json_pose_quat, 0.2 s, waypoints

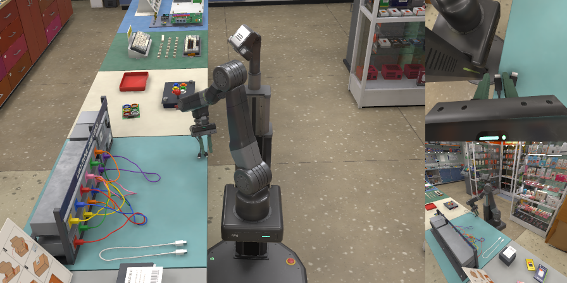R -160 -210 31, 46 18 -87, 35 -94 0, 25. Base. Camera 1596 -13 1228, -83 -8 -54, -8 100 -3
{"arm": {"position": [-0.160, -0.210, 0.031], "rotation": [0.047, -0.951, -0.173, -0.252], "gripper": 0.025}, "base": [0.000, 0.000, 0.000]}

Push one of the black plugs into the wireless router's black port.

{"arm": {"position": [-0.168, -0.215, 0.019]}}
